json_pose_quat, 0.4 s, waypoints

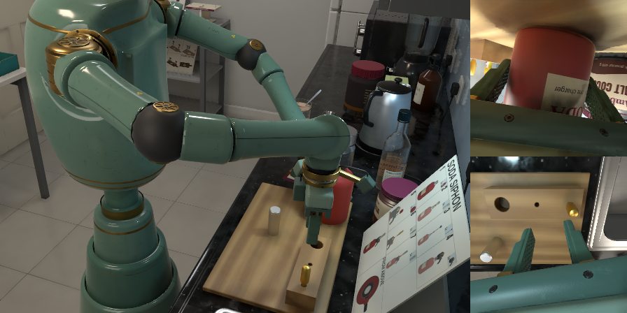R 532 -322 162, 0 0 -100, 3 -100 0, 40. L 592 -58 59, 44 -76 -48, 87 49 1, 92. Base. Camera 465 -1059 740, -11 86 -50, 99 15 4
{"right": {"position": [0.532, -0.322, 0.162], "rotation": [0.002, -1.000, -0.015, -0.002], "gripper": 0.040}, "left": {"position": [0.592, -0.058, 0.059], "rotation": [0.443, 0.434, 0.741, -0.255], "gripper": 0.092}, "base": [0.000, 0.000, 0.000]}

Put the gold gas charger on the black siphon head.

{"right": {"position": [0.529, -0.364, 0.142], "rotation": [-0.001, -0.997, -0.077, -0.002]}, "left": {"position": [0.592, -0.057, 0.061], "rotation": [0.445, 0.430, 0.742, -0.256], "gripper": 0.082}}
